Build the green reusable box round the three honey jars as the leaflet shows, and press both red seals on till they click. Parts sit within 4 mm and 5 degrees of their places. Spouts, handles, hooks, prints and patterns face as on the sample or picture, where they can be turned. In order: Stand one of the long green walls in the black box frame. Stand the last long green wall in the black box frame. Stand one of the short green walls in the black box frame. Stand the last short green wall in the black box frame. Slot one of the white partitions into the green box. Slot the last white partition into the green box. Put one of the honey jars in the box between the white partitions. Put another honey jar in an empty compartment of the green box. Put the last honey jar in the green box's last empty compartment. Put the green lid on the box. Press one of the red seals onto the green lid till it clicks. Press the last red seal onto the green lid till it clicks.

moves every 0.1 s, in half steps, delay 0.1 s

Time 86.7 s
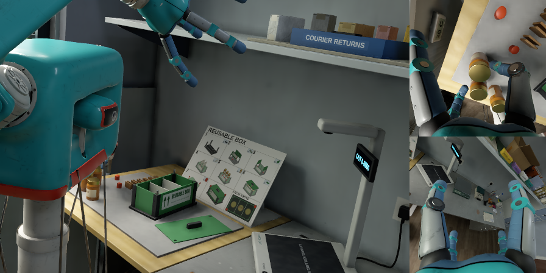C515 R506508428580543541544505410126t500427623i572500623m500572623r428500623e424533369 L405655686500600499587500549059t500536623i596500608m500464623r404500608e370585626

L504528496
L500522498t500496500m500504500
L500514500t500488500m500512500
L500508500
Lt500496499i500500501m500507498r501500501
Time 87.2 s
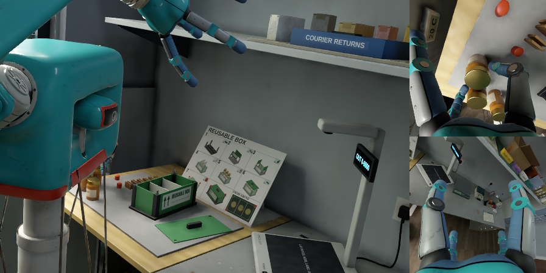C515 R506508428580543541544505410126t500427623i572500623m500572623r428500623e424533369 L406661686500600499587500549051t500532623i596500608m500468623r404500608e372588626

Lt500492497i497500503m500514495r503500503
Lt500486494i495500504m500522490r505500504
Lt500484494i493500506m500523490r505500504
Li493500505r505500504
Li495500503r505500504
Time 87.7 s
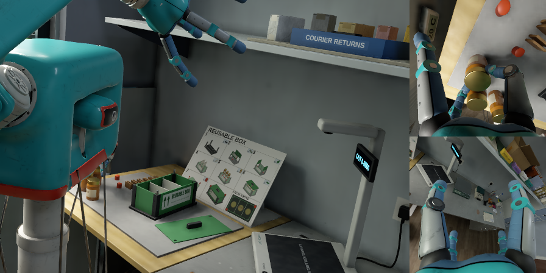C515 R506508428580543541544505410126t500427623i572500623m500572623r428500623e424533369 L406662686500600499587500549039t500526622i591500613m500474623r408500612e372588626

L500492500i496500502r506500504
L500464500i495500503r506500504
L498432500i494500503r506500504
L500412500i494500503r506500503e476466500
L500408500i494500503r506500503e484480497
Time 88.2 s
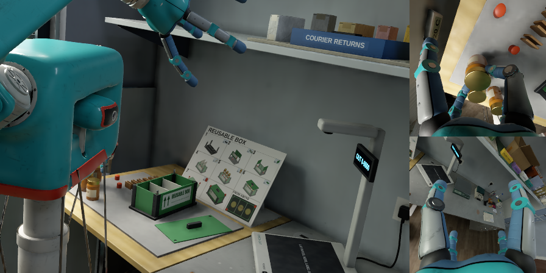C515 R506508428580543541544505410126t500427623i572500623m500572623r428500623e424533369 L406655686500600499587500549039t500526623i583500618m500474623r415500617e369585626

L502406498500500500500i495500503e488488497
L510410495500502500500r505500502e490482503
L539430483500510500500
L572454469500518500500
L593478460500524500500
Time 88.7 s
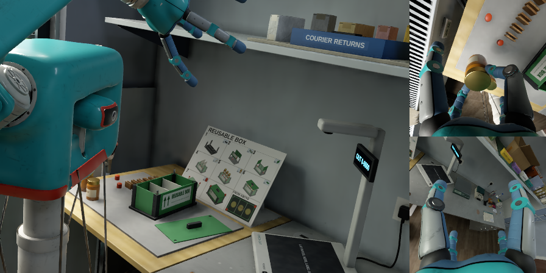C515 R505508428580543541544505410126t500427623i572500623m500572623r428500623e424533369 L409632684501600500589500546039t500526623i576500622m500474623r423500621e366579627

L603492457500526500500
L607496455500528500500
L607496455500528500500
L605498455500528500500
L605498455500526498500
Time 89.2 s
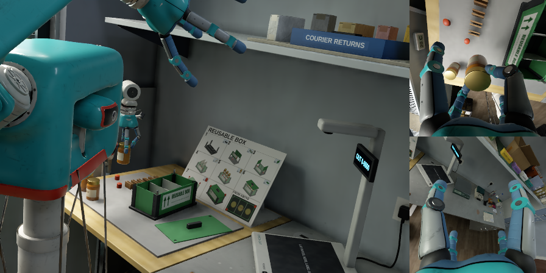C515 R506508428580543541544505410126t500427623i572500623m500572623r428500623e424533369 L437629672500600500597500523039t500526623i576500622m500474623r424500621e376581636

L605496455500526498500
L605496455500528500500e575496549
L605496455500528500500e580476558
L599500459498526498500e583482548
L578518467498520498500e571506523
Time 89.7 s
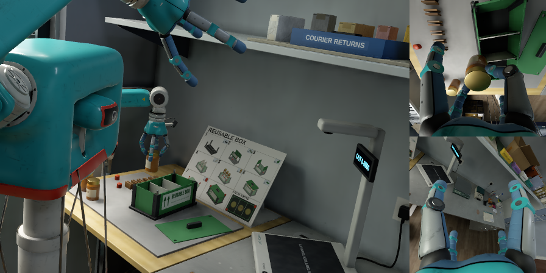C515 R506508428580543541544505410126t500427623i572500623m500572623r428500623e424533369 L467630660500600500600500497039t500526623i576500622m500474623r424500621e396581649

L556538476500514498500
L529554488
L506560496500502500500
L498562500
L498560500
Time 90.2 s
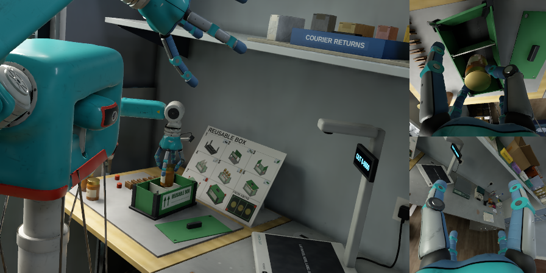C515 R506508428580543541544505410126t500427623i572500623m500572623r428500623e424533369 L480642654500600500599500486039t500526623i576500622m500474623r424500621e407585651

L500554500
L500544500
L500526500
L500508500
L498500500
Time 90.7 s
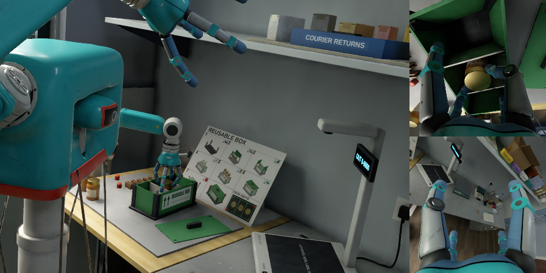C515 R506508428580543541544505410126t500427623i572500623m500572623r428500623e424533369 L480656654500600500599500486039t500526623i576500622m500474623r424500621e408590648

hold
hold
hold
hold
hold
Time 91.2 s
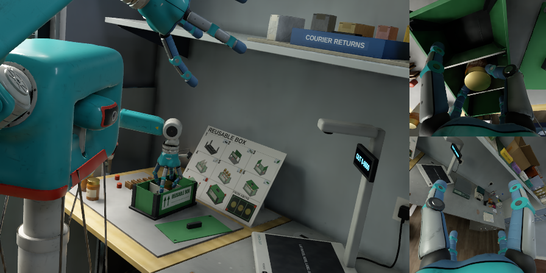C515 R506508428580543541544505410126t500427623i572500623m500572623r428500623e424533369 L480656654500600500599500486039t500526623i576500622m500474623r424500621e408590648

L500494500
hold
hold
hold
hold
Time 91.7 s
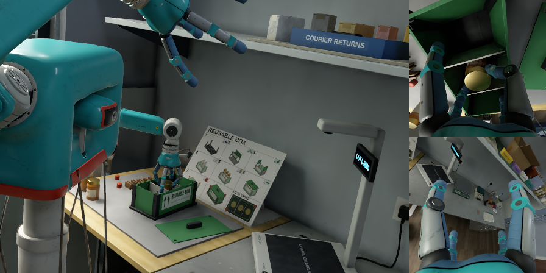C515 R506508428580543541544505410126t500427623i572500623m500572623r428500623e424533369 L480656654500600500599500486039t500526623i576500622m500474623r424500621e408590648

hold
hold
L498504502e498508494
L496512502
L496512502
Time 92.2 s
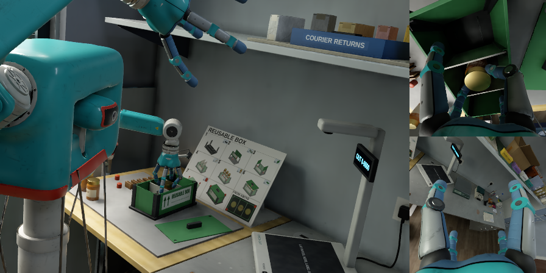C515 R506508428580543541544505410126t500427623i572500623m500572623r428500623e424533369 L479657655500600500599500486039t500526623i576500622m500474623r424500621e408591647

L498508500
L500504500
L500500500
hold
hold
Lt500484493m500522491
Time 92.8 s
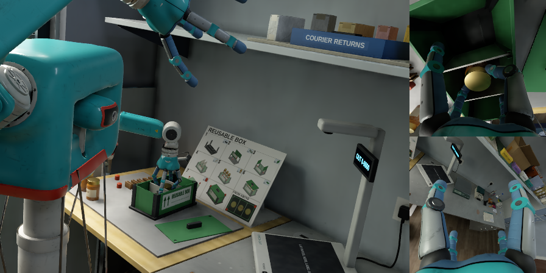C515 R506508428580543541544505410126t500427623i572500623m500572623r428500623e424533369 L479659655500600500599500486039t500526623i576500622m500474623r424500621e408592646

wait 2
Lt500492497m500512496
Lt500501500m500501500
L500496500t500502500m500499500
L500494500t500502500m500497500
Lt500503500m500496500
L498492500t500506500i506500497m500493500r494500497
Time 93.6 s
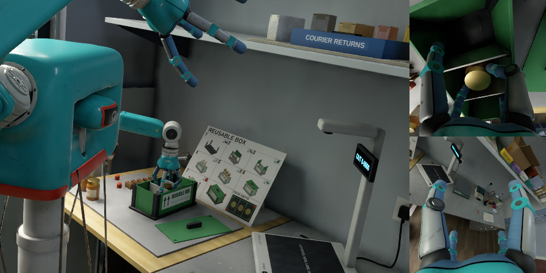C515 R506508428580543541544505410126t500427623i572500623m500572623r428500623e424533369 L479659655500600500599500486044t500529623i576500622m500471623r424500621e408592647

L498482500t500505500i512500493r489500494
L498468500r485500491
L490450501500496500500i511500493
L476436504500488500500t500501500i510500492r492500495
L439450512498468500500i508500493r494500496e440482492
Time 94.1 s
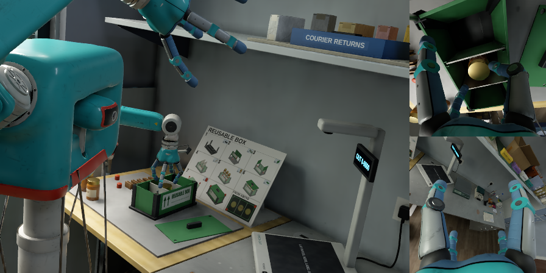C515 R506508428580543541544505410126t500427623i572500623m500572623r428500623e424533369 L478650655501600500599499488056t500534623i589500615m500465623r410500613e407589648

L402474519498450500500t500502500i506500495m500498500r495500496e410492470
L384490522500442500500e399492455
L380496524500438500500m500499500e401490447
L380500524500438500500r497500497e408488441
L380500526500438500500r498500498e416488436
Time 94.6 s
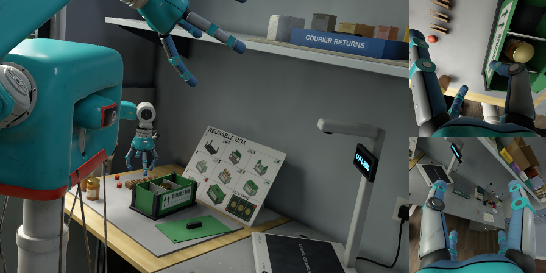C515 R506508428580543541544505410126t500427623i572500623m500572623r428500623e424533369 L450645661501600499593499537059t500536623i596500608m500464623r407500611e384585640

L380498526500438502500e428488435
L380498526500438502500e441502426
L382498524500438500500e458524417
L382500524500440500500r498500498e474532418
L390512522500444502500e482520439
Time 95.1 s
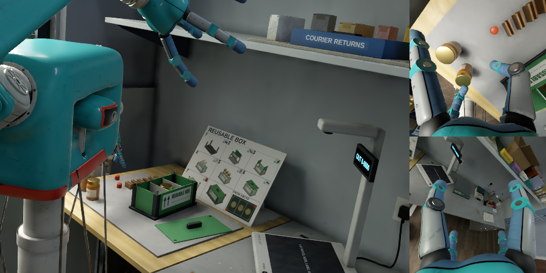C515 R506508428580543541544505410126t500427623i572500623m500572623r428500623e424533369 L418645667501600499557500583059t500536623i596500608m500464623r407500612e366585620

L400526519500450502500e487508457
L439540512500468500500r498500498e498512476
L476544506500486500500r498500498e507516488
L498528502r498500498
L500510500
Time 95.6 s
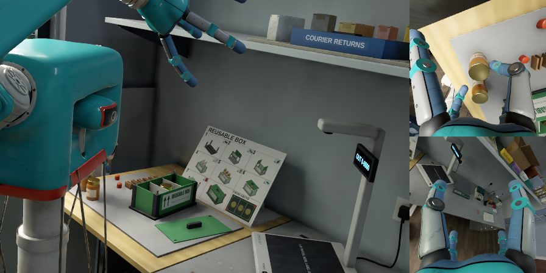C515 R506508428580543541544505410126t500427623i572500623m500572623r428500623e424533369 L400654671501600499528501596059t500536623i596500608m500464623r409500613e364590610

L500500500
Lr496500497
hold
hold
Lr497500497
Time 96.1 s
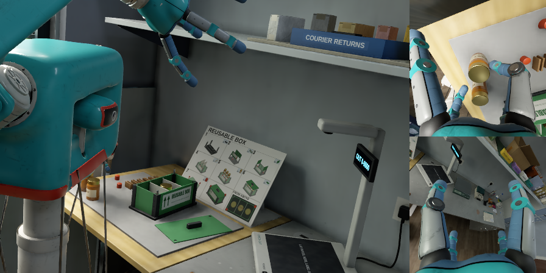C515 R506508428580543541544505410126t500427623i572500623m500572623r428500623e424533369 L400655671501600499528501596059t500536623i596500608m500464623r407500612e364590610

L502498500r497500497
Lr497500497
Lr498500498
hold
hold
Lr498500498
Lr498500498
Lr498500498
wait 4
L498498500
hold
hold
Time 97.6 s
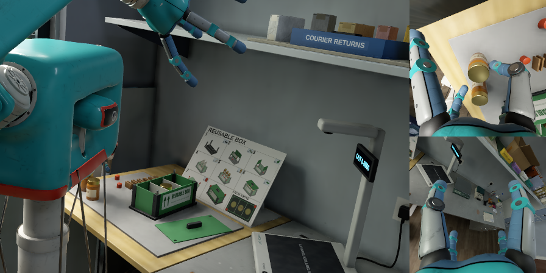C515 R506508428580543541544505410126t500427623i572500623m500572623r428500623e424533369 L400655671501600499529501596059t500536623i596500608m500464623r410500614e364590610

hold
L502514496500504500500
L507528492500506500500
L504528494
L502522500t500496500m500505500r494500495
L500516500t500489500m500512500
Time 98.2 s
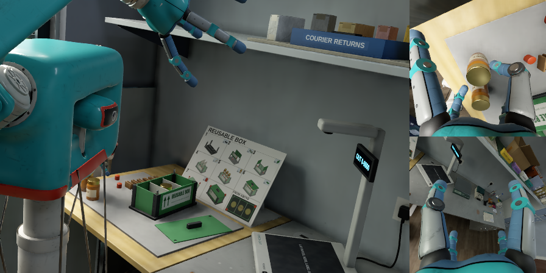C515 R506508428580543541544505410126t500427623i572500623m500572623r428500623e424533369 L401659670501600499531501595059t500536623i596500608m500464623r410500614e365592609

L500508500t500489500r494500495
Lt500496499m500507498r497500497
Lt500493497i497500502m500512495r501500501
Lt500487494i495500504m500520491r504500504
Lt500485494i495500504m500520491r505500504
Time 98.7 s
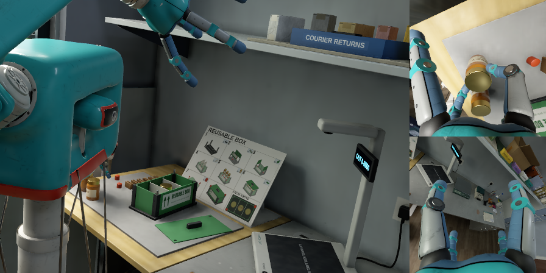C515 R506508428580543541544505410126t500427623i572500623m500572623r428500623e424533369 L401662670501600499531501595041t500528623i596500609m500473623r405500609e366593609

Lt500484494i495500504m500521491r505500504
Li495500504r505500504
L500492500t500485494i495500504r505500504
L500466500i494500504r506500504
L500436500
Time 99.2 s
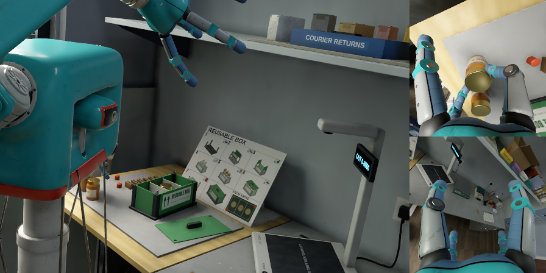C515 R506508428580543541544505410126t500427623i572500623m500572623r428500623e424533369 L401662670501600499531501595039t500526622i588500615m500474622r411500615e366593609

L500418498i494500503r502500501e484480501
L500410498i494500503r503500502e494494496
L500412498i494500503r504500502e494490500
L506416496i494500503e489480509
L529426488500490500500
